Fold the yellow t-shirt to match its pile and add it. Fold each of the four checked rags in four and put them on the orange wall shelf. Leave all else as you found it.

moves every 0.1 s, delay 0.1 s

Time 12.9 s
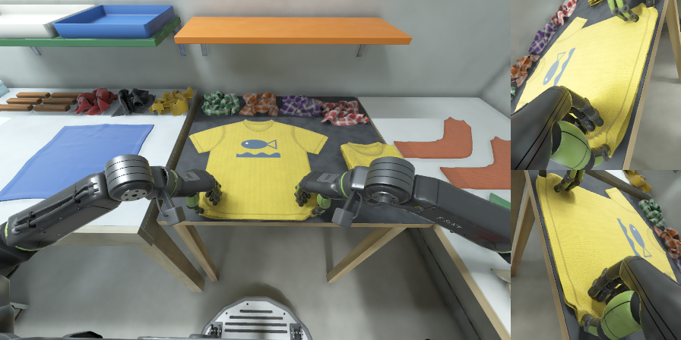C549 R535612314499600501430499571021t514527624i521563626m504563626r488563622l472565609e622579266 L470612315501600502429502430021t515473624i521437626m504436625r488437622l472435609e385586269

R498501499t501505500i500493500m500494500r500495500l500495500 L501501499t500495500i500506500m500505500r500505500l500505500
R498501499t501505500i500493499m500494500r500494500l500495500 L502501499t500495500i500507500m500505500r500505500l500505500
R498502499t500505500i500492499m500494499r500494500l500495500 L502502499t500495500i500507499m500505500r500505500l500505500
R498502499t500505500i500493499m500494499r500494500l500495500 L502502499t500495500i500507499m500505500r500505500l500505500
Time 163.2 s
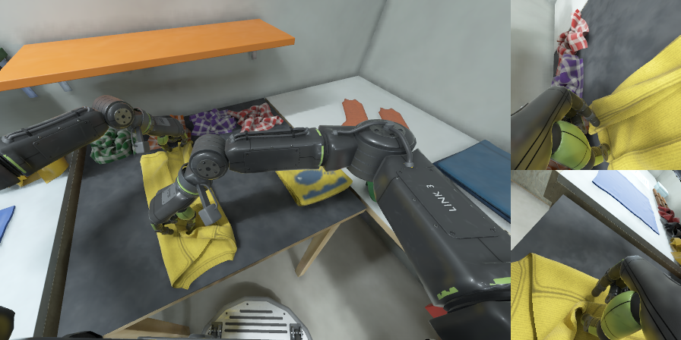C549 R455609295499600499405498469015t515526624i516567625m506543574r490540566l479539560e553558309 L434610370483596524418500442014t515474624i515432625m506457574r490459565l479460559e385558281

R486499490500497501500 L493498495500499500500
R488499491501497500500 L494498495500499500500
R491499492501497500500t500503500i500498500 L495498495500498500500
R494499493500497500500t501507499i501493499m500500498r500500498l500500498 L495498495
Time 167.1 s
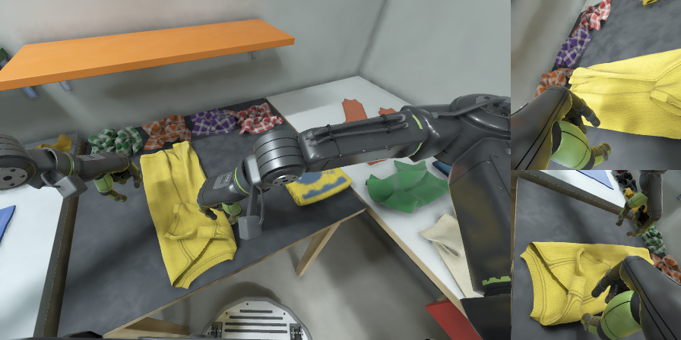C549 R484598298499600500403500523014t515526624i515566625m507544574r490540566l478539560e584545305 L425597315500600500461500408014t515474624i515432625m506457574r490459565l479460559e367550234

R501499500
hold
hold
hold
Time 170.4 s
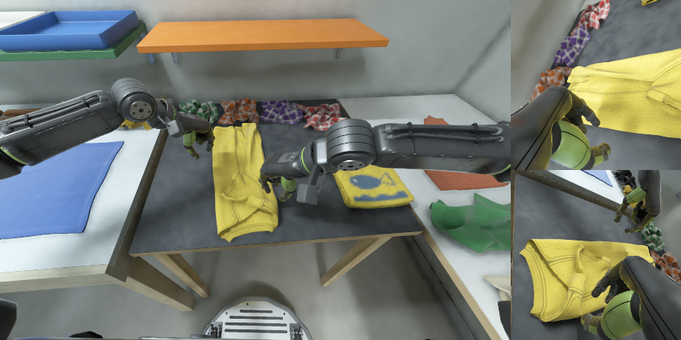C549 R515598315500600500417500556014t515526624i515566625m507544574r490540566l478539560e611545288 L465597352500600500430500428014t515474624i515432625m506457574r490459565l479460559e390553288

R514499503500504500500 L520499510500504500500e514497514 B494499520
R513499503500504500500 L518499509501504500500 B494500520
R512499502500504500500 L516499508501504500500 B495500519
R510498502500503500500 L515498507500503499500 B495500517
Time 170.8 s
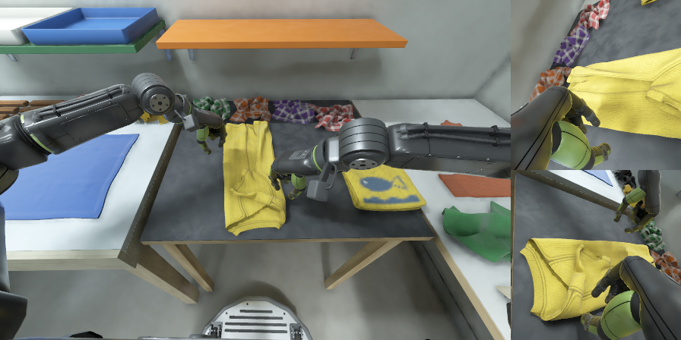C549 R520598317500600500421500562014t515526624i515566625m507544574r490540566l478539560e615544284 L474596357500600500426500433014t515474624i515432625m506457574r490459565l479460559e396552294

R510499502500503500500 L515499507500503499500 B495499515
R509500502500503500500 L514499506500503500500 B495499514
R509499500500502500500 L512498504500502500500 B496500513
R507499500500502500500 L510499504501502500500 B497500511
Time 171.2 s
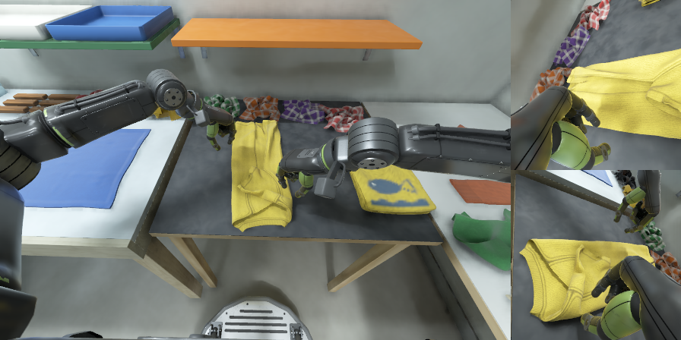C549 R524598318500600500424500565014t515526624i515566625m507544574r490540566l478539560e617545281 L479596359500600500423500436014t515474624i515432625m506457574r490459565l479460559e401552298

R505499501500502500500 L508499504501502500500 B497500509
R504499501 L506499503 B498500508
R504499500500501500500 L505499501500501500500 B498500506
R503499499 L504499501500501500500 B499500504
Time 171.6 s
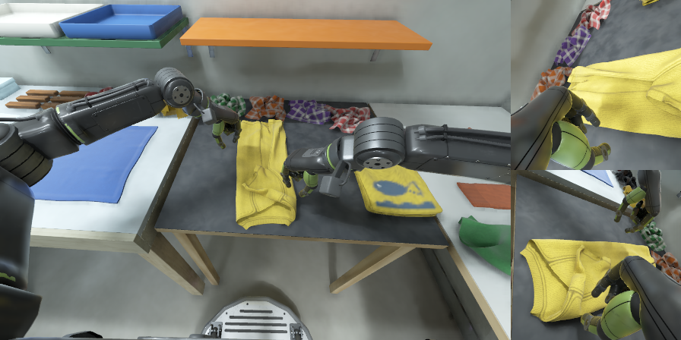C549 R526598318500600500425500566014t515526624i515566625m507544574r490540566l478539560e618545279 L482596361500600500422500438014t515474624i515432625m506457574r490459565l479460559e404552299

B499500502
R500499499
L500499499
hold
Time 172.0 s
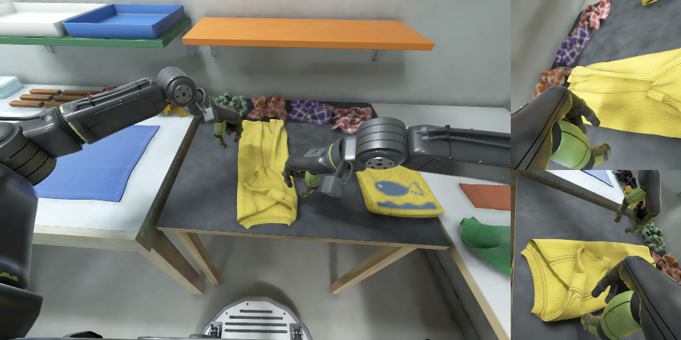C549 R526598318500600500425500566014t515526624i515566625m507544574r490540566l478539560e618545279 L483596361500600500422500438014t515474624i515432625m506457574r490459565l479460559e404552300

hold
R500499498 L501499493
R500500497 L503499485500501500500
R499501495 L505500477
R499501494500501500500 L507501472500501500500
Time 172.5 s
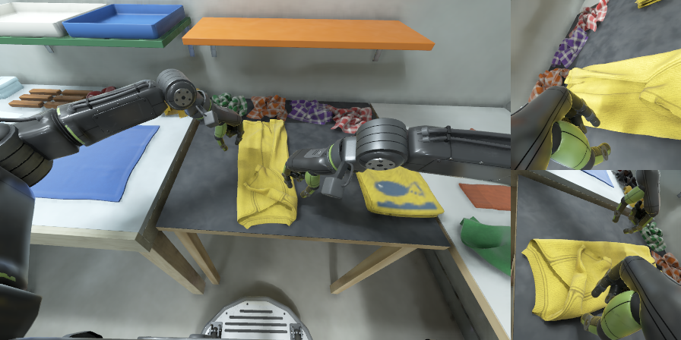C549 R526598317500600500425500566014t515526624i515566625m507544574r490540566l478539560e618545279 L484597354500600500421500439014t515474624i515432625m506457574r490459565l479460559e402552298

R499502494 L508501469500502500500
R499502494 L507502469
R499503494 L507502469500502500500
R499503494 L506503469
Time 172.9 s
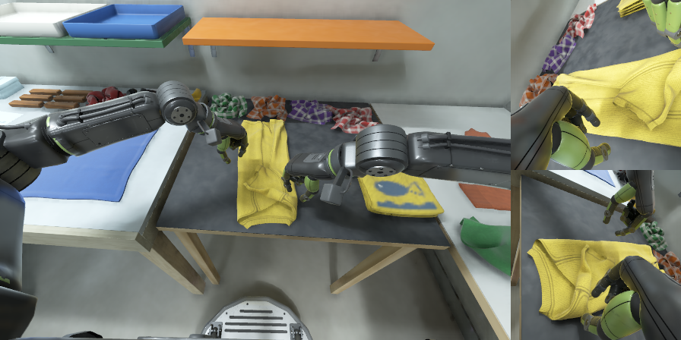C549 R526600315500600500425500567014t515526624i515566625m507544574r490540566l478539560e619546279 L488598341500600501419500441014t515474624i515432625m506457574r490459565l479460559e399553296

R499503494500501500500 L506503469499501500500e495499496
R499503494 L507503469499501500500e496499497
R498503495 L506504469e496501497
R498504495 L506506469e497501498
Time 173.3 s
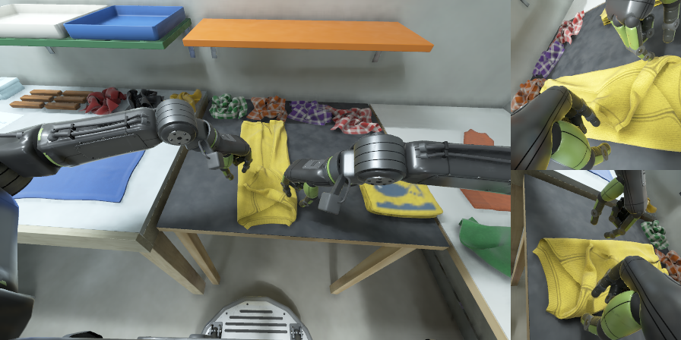C549 R525602313499600500426500567014t515526624i515566625m507544574r490540566l478539560e619547279 L490600328500600500419500441014t515474624i515432625m506457574r490459565l479460559e397553294

R498504494 L506505470e499503499
R498504494 L505505470e499503499
R498505495 L505508469
R498506495 L505509470
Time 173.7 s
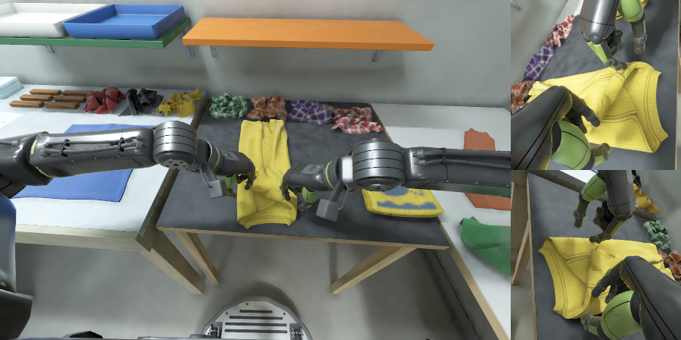C549 R525604311499600500426500567014t515526624i515566625m507544574r490540566l478539560e618548279 L493603315500600500419500441014t515474624i515432625m506457574r490459565l479460559e396554294

R499504496 L504507476
R499503497 L503505483
L501502490
R499500498
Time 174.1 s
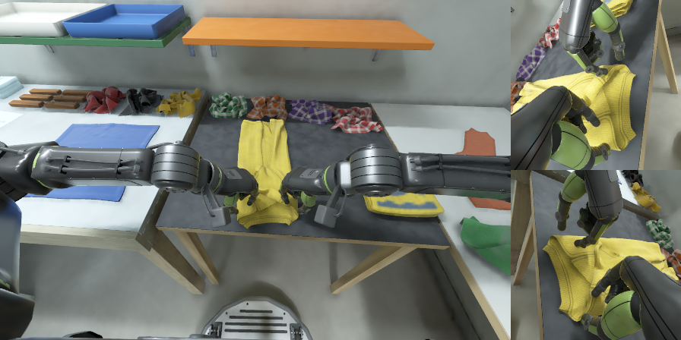C549 R524605310499600500426500567014t515526624i515566625m507544574r490540566l478539560e618549280 L494605309500600500419500441014t515474624i515432625m506457574r490459565l479460559e397557294

hold
hold
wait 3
R499499500 L499499499
hold
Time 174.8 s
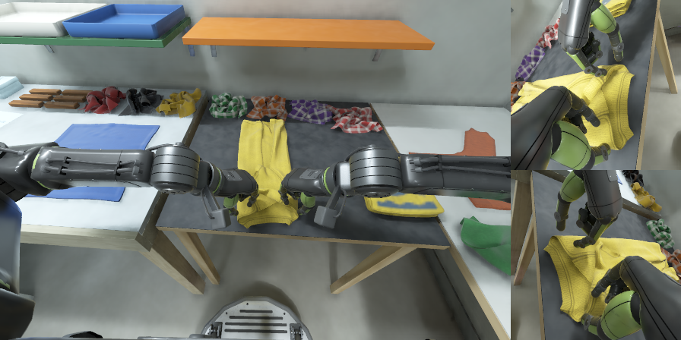C549 R524605310499600500426500567014t515526624i515566625m507544574r490540566l478539560e618549280 L493605309500600500419500441014t515474624i515432625m506457574r490459565l479460559e397557294

R499499499
hold
hold
R501500499501498501500t500504500i500499500 L499500499501503499500t500497499i500503499
R502501499503495502500t501508498i501494499m500500498r500500498l501500498 L497501498502506497500t501489497i501511497m500500498r500500499l500500499
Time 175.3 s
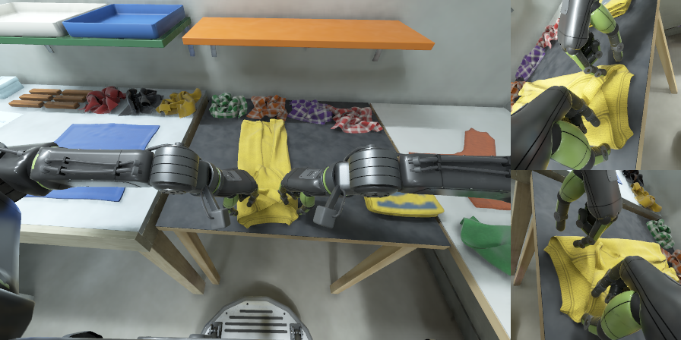C549 R524605310499600500425499566013t515527624i515566625m507544574r490540566l478539560e618550279 L493605309500600500418501443013t515473624i515433625m506457574r490459565l479460559e396557294

R504503499504492504500t500503500i500499500m499500500r500499500l501500500 L496503497503509495500t500496499i500504499m500499500r500501500l500501500
R505504498504490505500t501507499i501494499m500500498r500500499l500500499 L495504497503512494500t501488497i502511497m500500498r500500498l500500498
R505505499504489505500t500499500i500501500m500500501r500500501l500500501 L496505497503513494500t499505502i499496502m500500502r500500501l500500501
R504505499504490505500t499497501i499502501 L496505498503512494500t500497500i500503500m499500500r499500500l500500499
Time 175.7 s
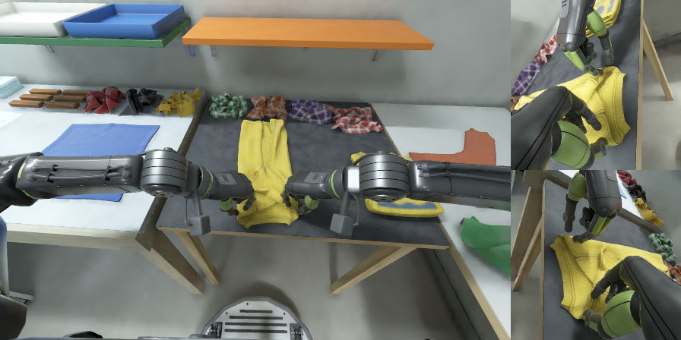C549 R526607310492600505417491555004t516534623i516562624m506543573r490540565l479539559e623552273 L492607308509600504410509457000t516464622i516442623m506457573r490460564l479461558e390559288

R502505499503493504500t499495501i499503501 L498505498502508496500t500507502i499493502m500500502r500500502l500500501
R501505499501496502500 L499504499501504498500
R500505499 L499505499500502499500t500505501
R500505499 L499505499
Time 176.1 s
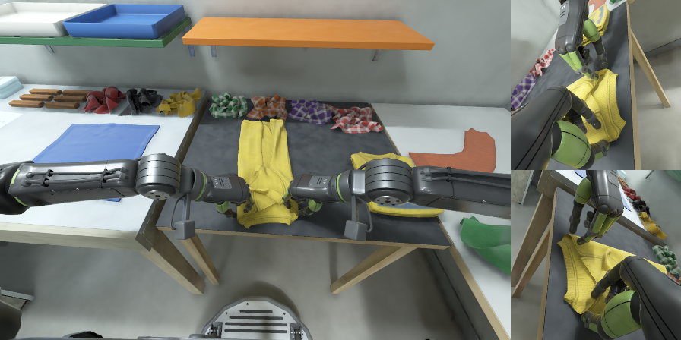C549 R526610310488599507414486549010t515529624i515565625m506543574r490540566l479539560e624553271 L491609308513599505407514465009t515470624i516436625m506457575r490460566l478461559e388560285

R500505499 L500505499
R500505499 L500504499
R500504499 L500504499
R500503500
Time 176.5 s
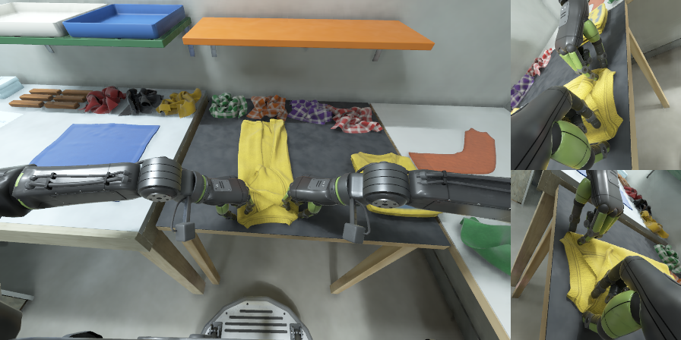C549 R526611310488599507414486549010t515529624i515565625m506543574r490540566l479539560e624554271 L492611308513599505407514465010t515471624i516435625m506457575r490460566l478461559e388561286

L500503499
L500503500
Rt501499500 Lt500501501
hold
Rt501505500i501495500 Lt500496501i500503501
R499503500t500504500 L501504500i500503500
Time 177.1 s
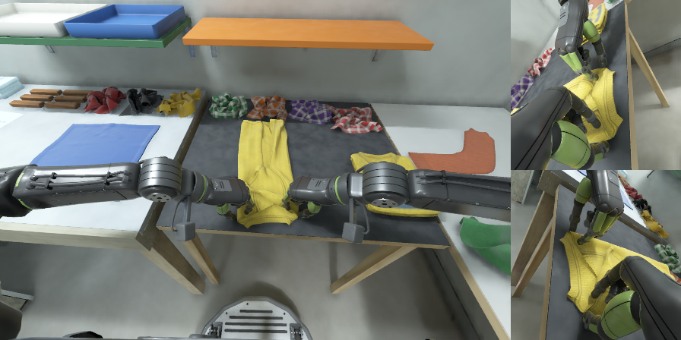C549 R526612310488599507414486549010t515529624i515564625m506543574r490540566l479539560e624554271 L492611308513599505407514465009t515470625i516436625m506457575r490460566l478461559e388561286

R498503501i500495500 L502504501t500495500i500505500
R497502502t500504500i500495500 L503504501t500493500i500506500
R497502502i500495500 L503504501t500493499
R497502502i501494500 L502504501t501494500i501506500
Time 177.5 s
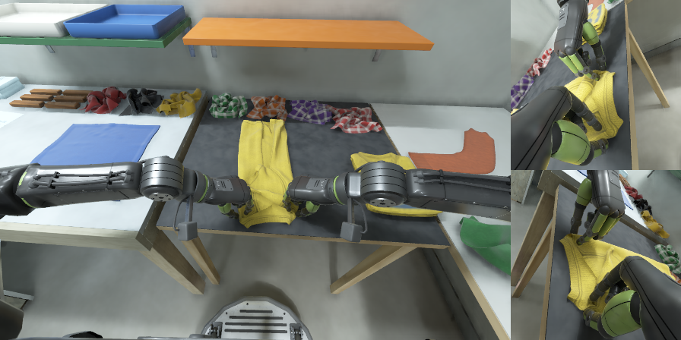C549 R525612311488599507414486549001t515534624i516558626m506543574r490540566l479539560e624554273 L493611308513599505407514465000t514464625i516442626m506457575r490460566l478461559e389561287

R497502502t500504500i501494500 L502503501t501494500i501507500
R497502502t500504500i501494499 L502503501t500495500i501507500
R497502501t500504500i501493498 L503503501t500492499i501507498
R498502501t500505500i501494498 L503504501i501508498
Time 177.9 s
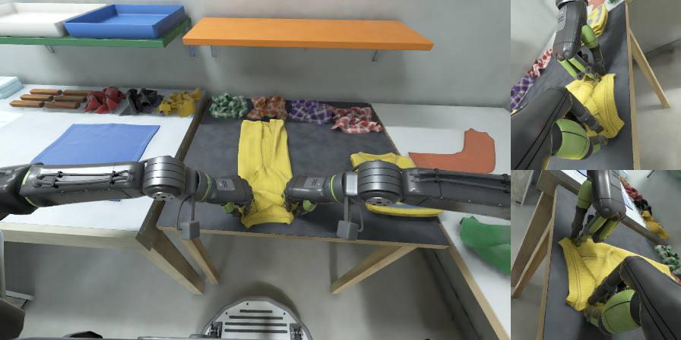C549 R524612311488599507414486549000t515536625i517552626m506544574r490540566l479539560e623555274 L494611309513599505407514465000t515463626i516447626m506457575r490460566l478461559e390562288

Rt500506500 L503504501t501493498i501505499
Rt501507500 Lt502487496i502510497m500500498r500500499l501500499
Rt501505499i500498500 Lt502482493i503516494m500500497r500500497l501500497
Rt501510497i501492498m500500499r500500499l500500499 Lt502479492i503518493m500500497
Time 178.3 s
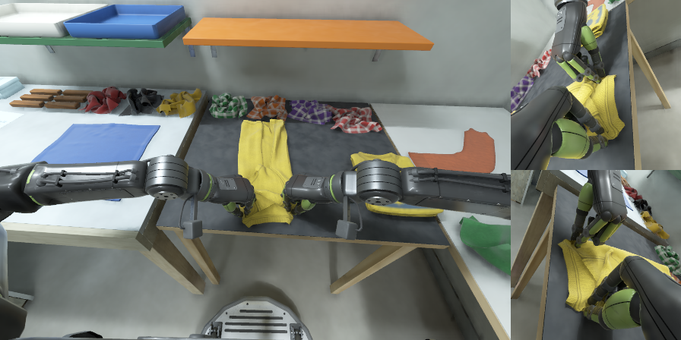C549 R524611311488599507414486549000t515537626i517552626m506544574r490540566l479539560e623555274 L494611309513599505407514465000t515463626i518448626m506457573r490460565l479461558e390562288

Rt502516494i502486495m500500497r500500497l500500497 Li502517493m500500497r500500497
Rt502518493i503483493l501500497 Lt502479493m500500497r500500497l500500498
Rm500500497r500500497 Lm500500497l500500498
Rm500500497r500500497l501501497 Lm500500497r500500497l500499498
Rm500500497 Lm500500497r500500497l501499498
Rt502518494m500500497r500500497 Lm500500497l500499498
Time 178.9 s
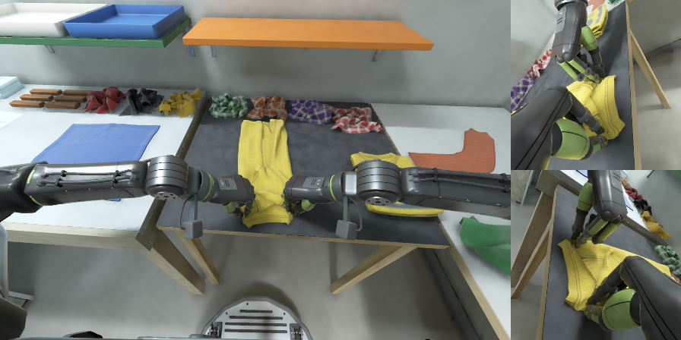C549 R524612311488599507414486549000t515538625i517552626m506544569r490540561l479540555e623555274 L494611309513599505407514465000t514463626i517448626m506457567r490460559l479460554e390562288

Rm500500497r500500497l500500498 Lm500500497r500499497l500499498
Rm500500497l500500498 Lm500500497l500499498
R500501500m500500497r500501497l500500498 L499503500m500499498
R500500500m500500497l500501498e499496501 L499501500r499499499l500499499
R499497500500501500500m500501498 L499499501500499501500m500499499
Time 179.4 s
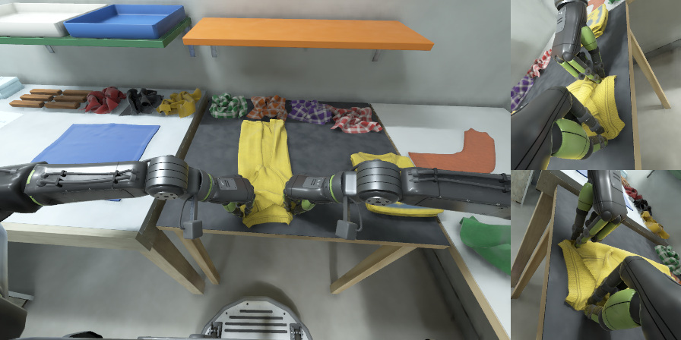C549 R524612311488599507414486549000t515538625i517552626m506544565r490541558l479540552e623554274 L494611309513599505407514465000t515462626i517447626m506456563r490459557l479459551e390562288

R499494500500501499500m500501498r500501499l500501499 L499495501r499498499
R499490500499501499500 L500491500500498501500
R499488500499502499500r499502499l500501500 L500489500499497502500
R499488501499504498500 L500488502499497502500
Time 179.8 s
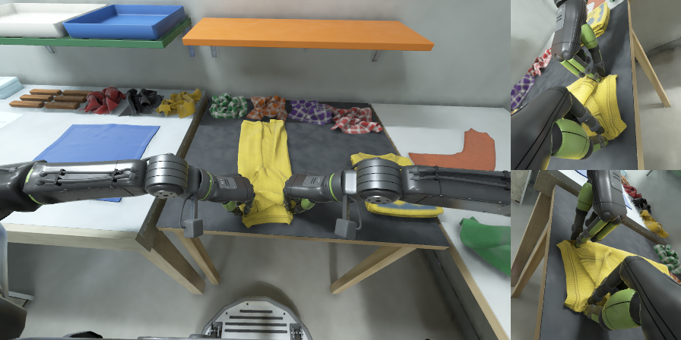C549 R524609311489599506414488550000t515538625i517552626m506545563r490542556l478541551e622552274 L494609309511599505408512463000t514462626i517447626m506455563r490457556l478458551e391560289

R499487502499504498500 L500487504499496502500
R499487504499504499500 L500488504500496502500
R499489504500503499500 L500490503500497501500
R499493502500502499500 L500493502
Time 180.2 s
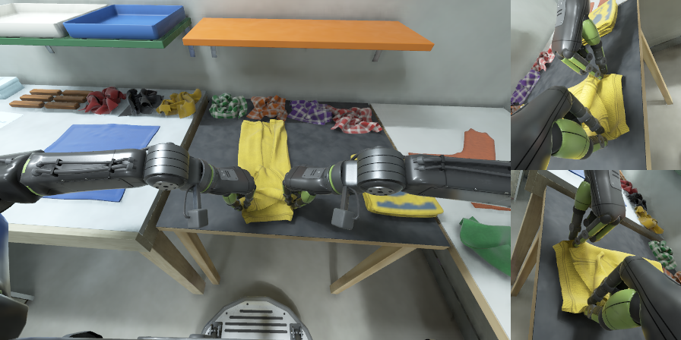C549 R524605313492600505417490555000t514538625i517552626m506545563r490543556l478542551e621550276 L494605311508600504410509458000t514462626i517447626m506455563r490457556l478458551e392558290

R499496500
hold
hold
hold
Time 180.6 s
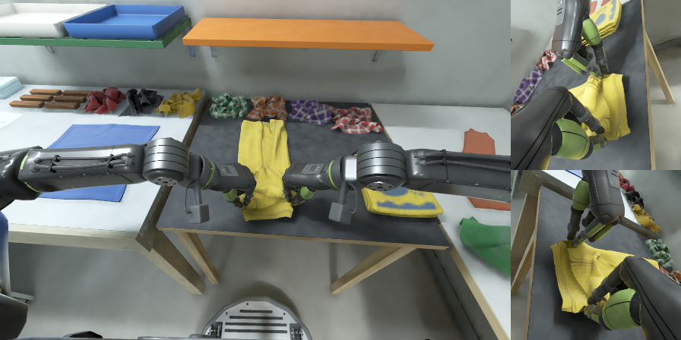C549 R523603313493600505418491556000t514539625i517552626m506545563r490543556l478542551e621550277 L494603312508600504410509457000t514462626i517447626m506455563r490457556l478458551e392557290

hold
hold
hold
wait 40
R500494502 L500495503500499501500
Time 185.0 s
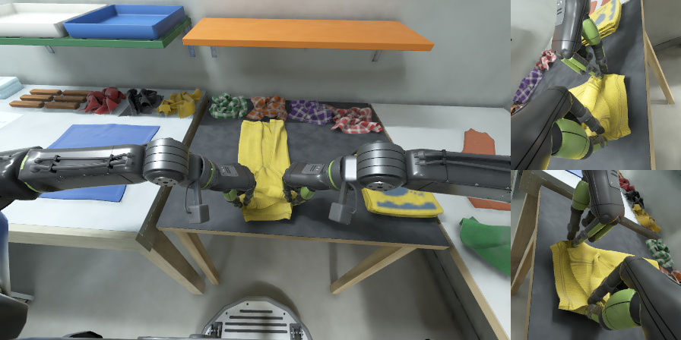C549 R523603313493600505418491556000t514539625i517552626m506545563r490543556l478542551e621550277 L494603312508600504410509457000t514462626i517447626m506455563r490457556l478458551e392557290

R500489506500501499500 L500489507500498501500
R500484512 L500484512499497501500e505487505
R499481515499502499500 L500481515499497501500e504486505
R499480518 L500480519500497501500e506486506
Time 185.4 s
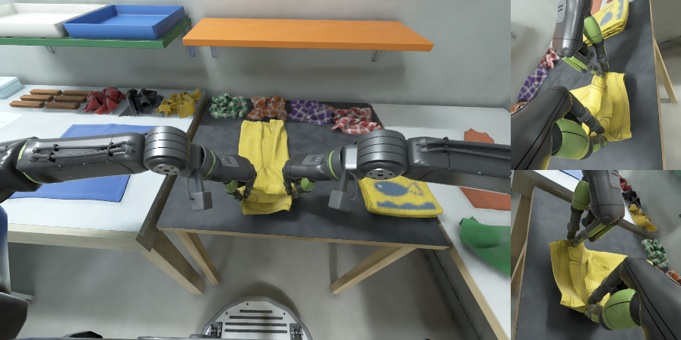C549 R523598318494600504419492558000t514539625i517552626m506545563r490543556l478542551e619546278 L494598317506600503412507454000t514462626i517447626m506455563r490457556l478458551e394553292

R499481520499502499500 L500481520500497501500
R500483521499502499500 L500482521499497501500
R499483523500502499500 L500483523500497501500
R500485525500503500500e491492509 L500486526500496500500
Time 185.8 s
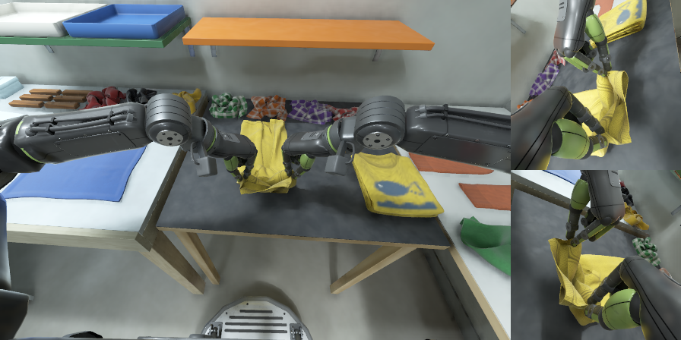C549 R523590328496600503420494560000t514539625i517552626m506545563r490543556l478542551e616543282 L494590326505600503414505450000t514462626i517448626m506455563r490457556l478458551e397548295

R500485526500503500500e492491508 L500486528500495500500
R500486529501503500500e489492510 L499486530501495500500
R500487531501503500500 L499487531501496499500
R500489532501504501500 L499488532501495499500
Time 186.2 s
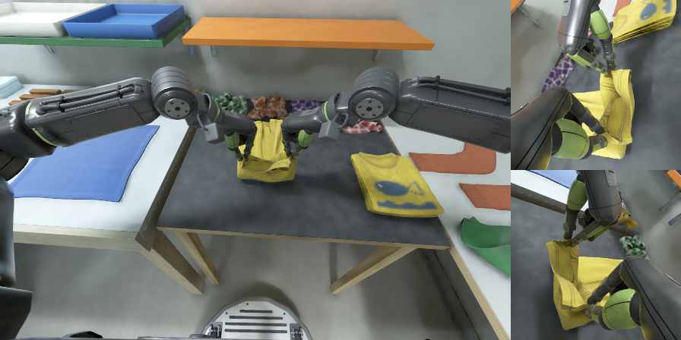C549 R523584342495600504424494564000t514539625i517552626m506545563r490543556l478542551e611539286 L494584341505600503418506443000t514462626i517448626m506455563r490457556l478458551e401546297

R500491532501504501500 L500491533501495499500
R500494533501503501500 L500494534501495499500
R499497532501503501500 L500498533501496499500
R500501533502504501500 L499501533502496499500e512500507
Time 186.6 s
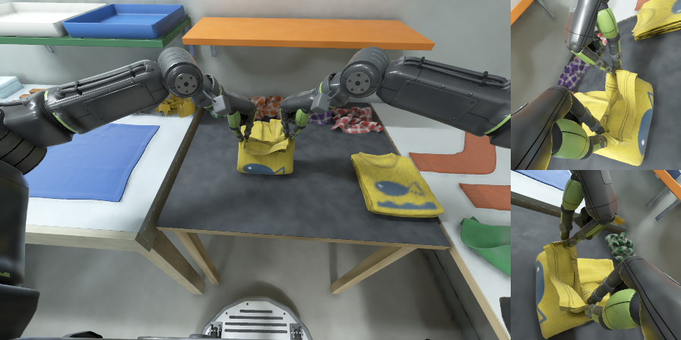C549 R523582355494600505427493568000t514539625i517552626m506545563r490543556l478542551e605540291 L494582354506600504421507439000t514462626i517448626m506455563r490457556l478458551e406546301

R500503533502504501500 L499503533502496499500
R500504533502503501500 L499504533502496499500
R500505532502503502500 L499506533502496498500
R500507530502504502500e484507511 L499506532502495498500
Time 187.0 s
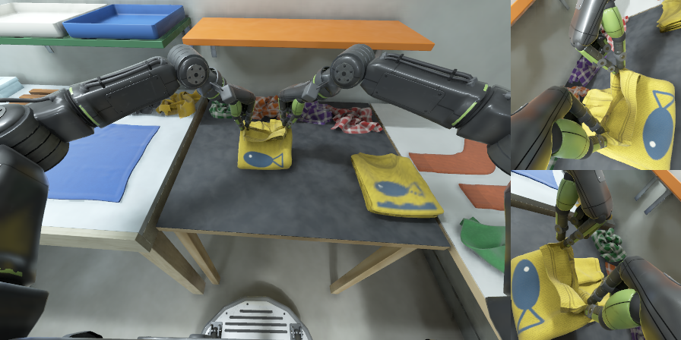C549 R523585371492599507431489571000t514539625i517552626m506545563r490543556l478542551e599543296 L494585371508599506426510434000t514462626i517447626m506455563r490457556l478458551e413548304

R500508528503504501500e484505510 L500507529502496499500
R500509526502503501500e483506510 L500509526502496499500
R501511525502502501500 L500511524502497499500
R501513523502502501500 L499512524502497499500
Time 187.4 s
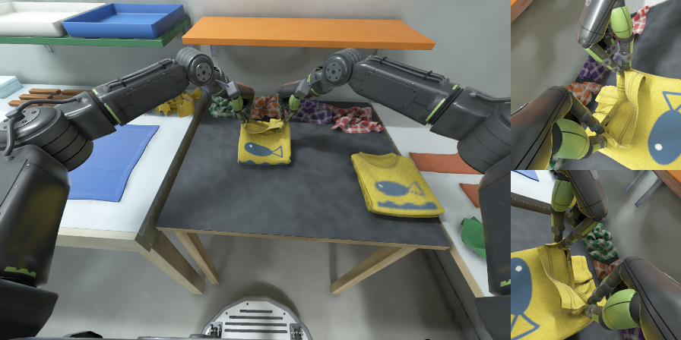C549 R523589383491599510434487574000t514539625i517552626m506545563r490543556l478542551e592546301 L494589383509599509429513430000t514462626i517447626m506455563r490457556l478458551e420551307

R500515522502503501500 L500515522502497499500
R500516520 L500517520502497499500
R500516518501502501500 L500516518502497499500
R500515516502503501500 L499515516501497499500
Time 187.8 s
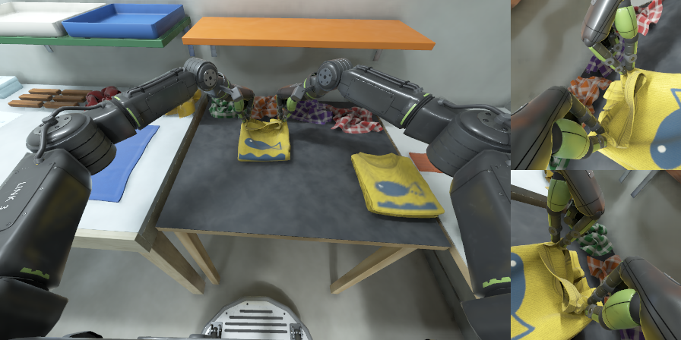C549 R523597392490599511437485576000t514539625i517552626m506545563r490543556l478542551e585551304 L494597392510599511433515427000t514462626i517447626m506455563r490457556l478458551e427555309

R500514514 L500513514501497499500
R500513512501502500500 L500513512502498499500
R500512510501502501500 L499512510502498500500
R499509507501502501500 L499509507501498500500
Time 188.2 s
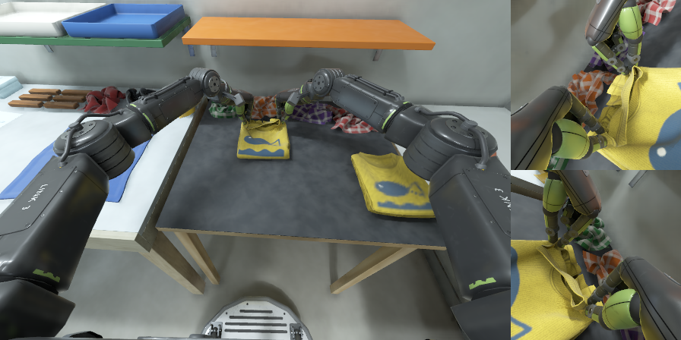C549 R523603398489599513439483577000t514539625i517552626m506545563r490543556l478542551e579556306 L494603398511599512435516425000t514462626i517447626m506455563r490457556l478458551e433559310

R499506504501502500500 L500506504
R500502501 L500502501
hold
hold
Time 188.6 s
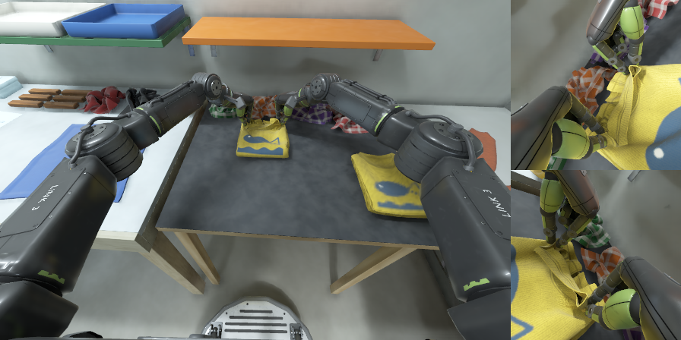C549 R523604399490598514440483578000t514539625i517552626m506545563r490543556l478542551e577557306 L494604399511599513436517425000t514462626i517447626m506455563r490457556l478458551e434560310

hold
hold
hold
L499498498
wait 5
R500501500499500499500 L501502500499500501500
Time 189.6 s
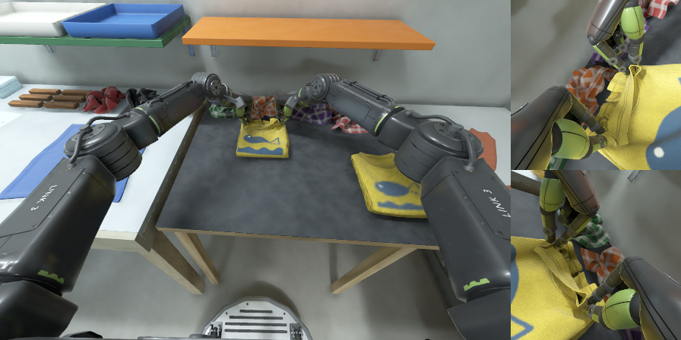C549 R523604399490598514440483578000t514539625i517552626m506545563r490543556l478542551e577557306 L494604399511599513436517425000t514462626i517447626m506455563r490457556l478458551e434560310

R501504501497500498500 L502504502498501502500
R501506502496500497500 L502505502497501503500
R502506502496500497500 L501505502497501503500
R500503500 L501503500498501502500
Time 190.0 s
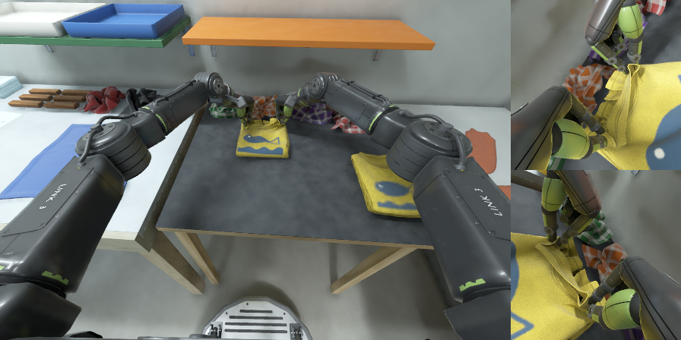C549 R524606400493599509440488579000t514539625i517552626m506545563r490543556l478542551e571557307 L494606400508599509435512425000t514462626i517447626m506455563r490457556l478458551e442560311

R500500499
hold
hold
hold
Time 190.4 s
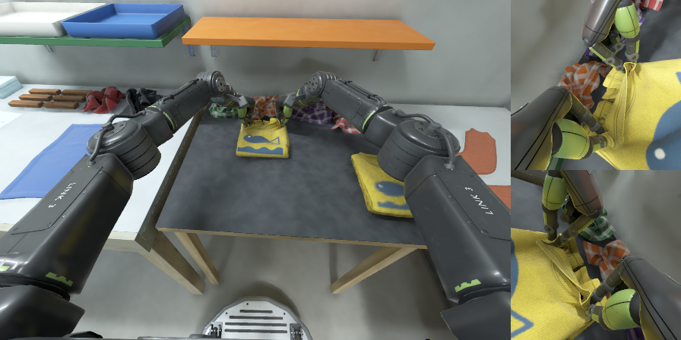C549 R524607400494599508439490579000t514539625i517552626m506545563r490543556l478542551e570557308 L494607400507599508434510426000t514462626i517447626m506455563r490457556l478458551e443559311

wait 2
Ri503484494 L499499499t502481493
R501498499t502511496i502490497m500500503r500499502l500499501 L499499500t502487495i501511496m500500503r500501502l500501501
R501498500501500500500t501499498i498503499m500499506r500499504l501499503 L499498500t501499498i499498499m500501506r500501504l501502505
R501499500t501490500i496514501m500499510r501497507l501498507 L499498500501500499500t501507499i498489500m500501510r501503507
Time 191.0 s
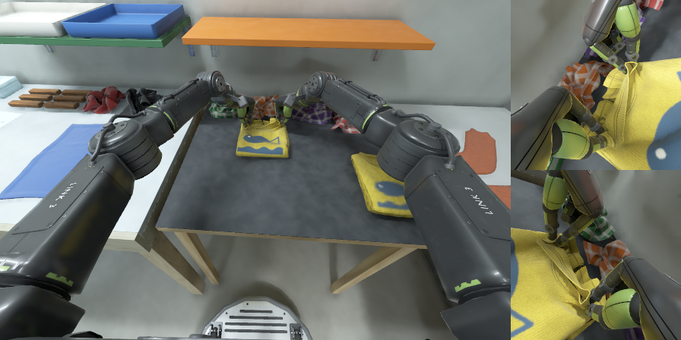C549 R524607401494599508439489579000t514540625i520550626m506545564r490542557l478541552e570557308 L494607401507599508434510426000t514463625i517448626m506455564r490458557l478458552e444559311

R501499499501500501500t502489500i496514499m500499508r500498508l501498506 L498499499t501508499i498487499m500501508r500502507l500501504
R501498499i498511499m500500506r500499505 L498499499t501509500i499489500r500501505
R502498499t500496500i499504499r500500502l500500502 L499498500t500504500i499496500m500500502l500500502
R502498499t500499500r500501501 L499497500501500499500t500501500r500500502
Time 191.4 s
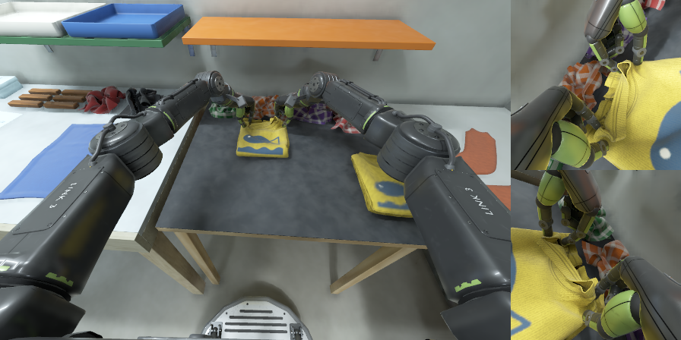C549 R525607401493599509439488579010t515529624i515565625m507544574r490540565l479539558e570558307 L494607402508599509434511426010t515471624i515435625m507457574r490460565l478460557e445559311

R502497500501500501500i500500501l500500501 L498496500501499499500i500501500l500500502
R502494502502501501500r500500501 L497495501502499499500r500500501l500500501
R504492502503502502500 L497492502503499498500
R505489502504503502500 L496490502503499497500l501501501
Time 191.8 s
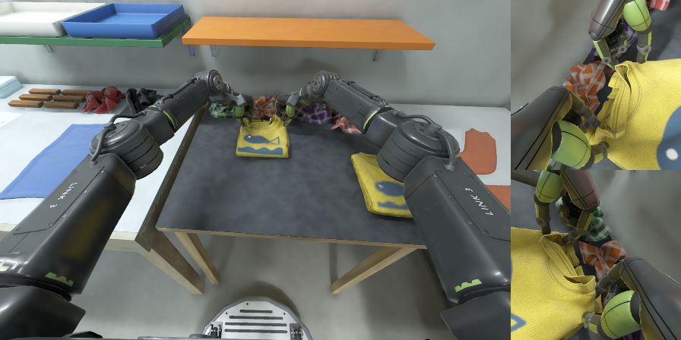C549 R525605402491599511440486579011t515529624i515565626m507544575r490540566l479539559e571558307 L493606403509599511435514425010t515471624i515435625m507457574r490460566l478460558e443559311

R505488500504503502500 L495488501503498497500
R504487498503502502500 L496488499503498497500
R504488496503502502500 L494488497503498498500e484496499
R503488496503502502500e512495497 L495488496503498498500
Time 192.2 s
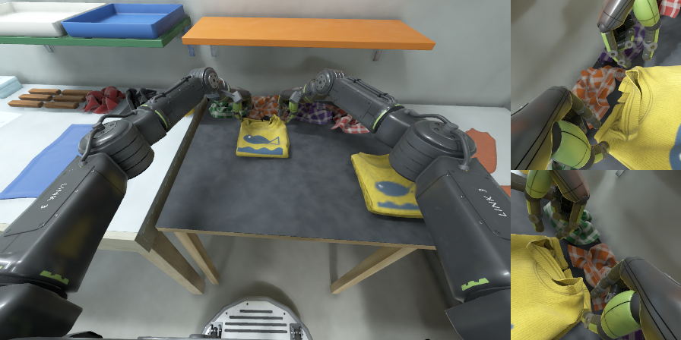C549 R528600403488598517444479580011t515529624i515565626m507544575r490540566l479539559e578556306 L491601404513598516438521424010t515471624i515435625m507457574r490460566l479461559e437558310

R503489495503502502500e512494497 L496489496503499498500
R502491495e508495498 L498492496502499498500
hold
hold
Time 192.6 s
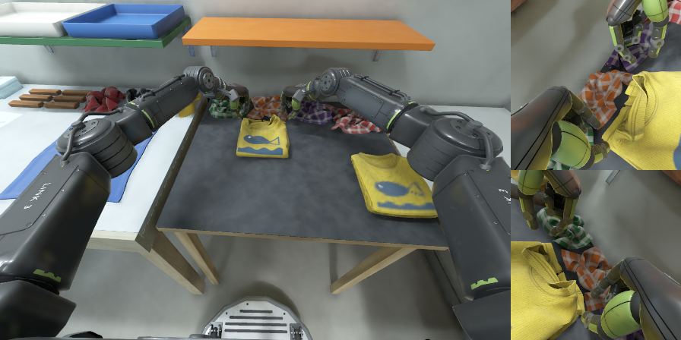C549 R529598402487597520446476581011t515529624i515565626m507544575r490540566l479539559e582554305 L490598403515597519440524424010t515471624i515435625m507457574r490460566l479461559e432558310

hold
R499498493t500497500i500503500 L499498493t500503500i500497500
R498497486501499500500 L499497486500501500500
R497496479501498500500 L499497479500502500500t500503500
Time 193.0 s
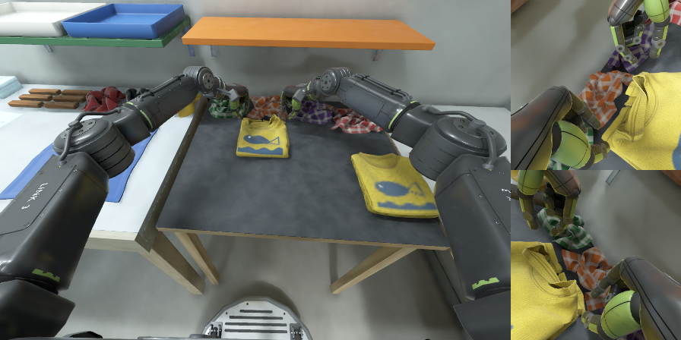C549 R528598400487597520446476581012t515527624i515566626m507544575r490540566l479539559e585553303 L490598401515597519440524424012t515472624i515434625m507457574r490460566l479461559e428557309

R495496474500497500500 L500498474500503500500
R495497472 L499498472500503500500
R495499471500498500500 L499499472500502500500
R495499471500497500500e518493491 L500499472500502500500e480496493
